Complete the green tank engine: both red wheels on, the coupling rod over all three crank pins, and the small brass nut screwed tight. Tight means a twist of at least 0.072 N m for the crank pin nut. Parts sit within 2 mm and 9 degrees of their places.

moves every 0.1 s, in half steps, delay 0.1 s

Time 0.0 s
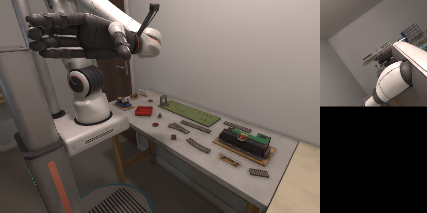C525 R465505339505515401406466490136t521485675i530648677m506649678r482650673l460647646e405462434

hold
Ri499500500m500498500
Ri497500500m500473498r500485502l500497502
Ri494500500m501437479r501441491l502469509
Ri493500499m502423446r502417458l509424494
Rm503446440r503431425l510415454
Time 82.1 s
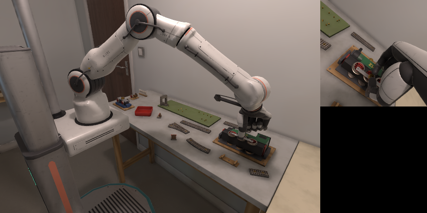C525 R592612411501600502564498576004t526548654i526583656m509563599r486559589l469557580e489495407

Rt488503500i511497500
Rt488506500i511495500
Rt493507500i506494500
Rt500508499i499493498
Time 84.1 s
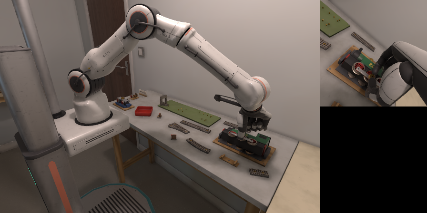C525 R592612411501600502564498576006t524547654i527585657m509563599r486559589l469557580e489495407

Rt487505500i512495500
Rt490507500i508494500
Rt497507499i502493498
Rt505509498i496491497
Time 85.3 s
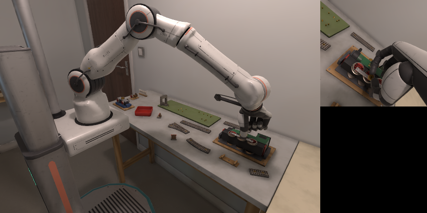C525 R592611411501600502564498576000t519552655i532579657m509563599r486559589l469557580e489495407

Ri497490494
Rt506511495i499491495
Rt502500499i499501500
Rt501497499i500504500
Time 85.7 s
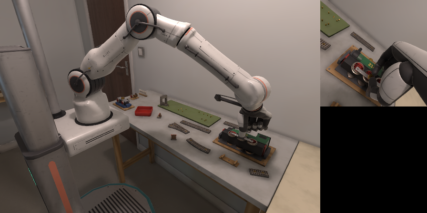C525 R592611410501600502564498576000t525551655i526580657m509563599r486559589l469557580e489495407

Rt501495499i500505499
Rt497495500i502504500
Rt491499500i507500500
Rt487504500i511496500
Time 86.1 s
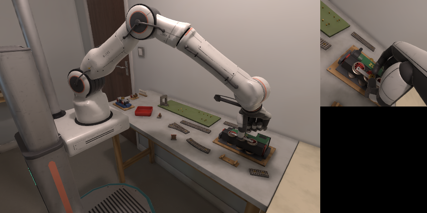C525 R592612411501600502564498576006t522546654i529584657m509563599r486559589l469557580e489495407

Rt488507500i510494500
Rt495507500i505494500
Rt502508499i498492498
Rt507510497i494490496
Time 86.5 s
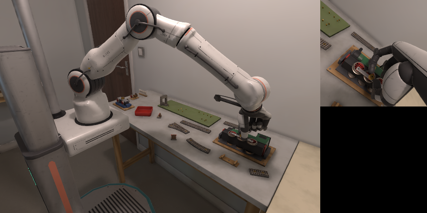C525 R592612411501600502564498576000t512554654i539578656m509563599r486559589l469557580e489495407

Rt508510497i493490495
Rt509506498i495492496
Rt509506497i495492495
Rt509506496
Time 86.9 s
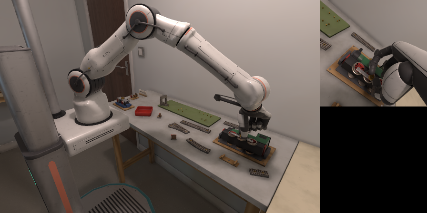C525 R592611411501600502564498576000t515555655i536578658m509563599r486559589l469557580e489495407

Rt510507496i495491494
Rt510508495i495492494
Rt511508494i495491494
Ri496491494
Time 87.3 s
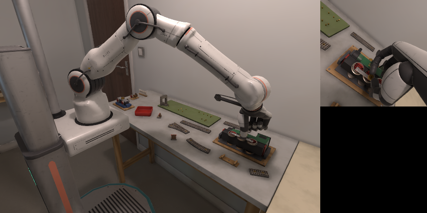C525 R592611411501600502564498576000t520552656i531580658m509563599r486559589l469557580e489495407

Rt507510494
Rt506511494
Rt502498499i499503500
Rt501495499i499505499
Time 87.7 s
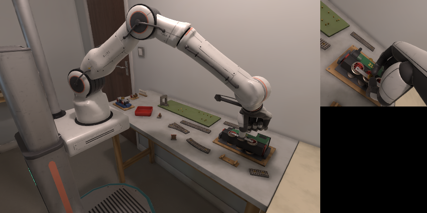C525 R593611410501600502564498576000t525551655i527580657m509563599r486559589l469557580e489496407

Rt499495499i500505499
Rt494497500i505502500
Rt489502500i510498500
Rt487506500i511495500
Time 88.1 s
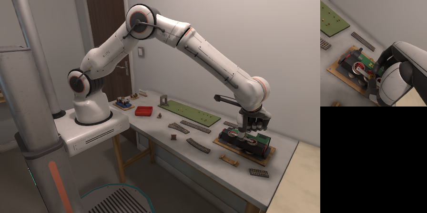C525 R592612411501600502564498576005t520547654i532584656m509563599r486559589l469557580e489495407

Rt491507500i507494500
Rt499508499i501493499
Rt506509498i496491497
Rt509510497i494489496
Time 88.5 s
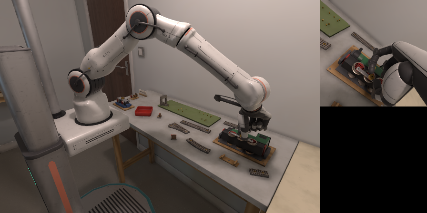C525 R592612411501600502564498576000t513555654i538577656m509563599r486559589l469557580e489495407

Rt508506498i494491496
hold
Rt509506497i493492495
Rt510506496i494492494
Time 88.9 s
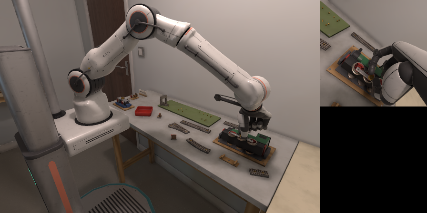C525 R592611411501600502564498576000t515554655i536577658m509563599r486559589l469557580e489495407

Rt510507495i494492493
Rt510509495i495491494
Rt509510494i496491494
Rt508510494
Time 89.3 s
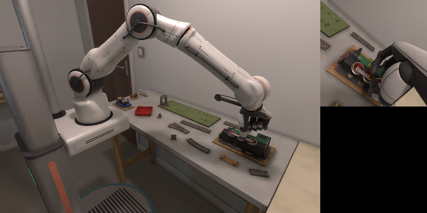C525 R592611411501600502564498576000t522551656i529580657m509563599r486559589l469557580e489495407

hold
Rt502499499i498501499
Rt501496499i499504499
Rt500495499i499505500
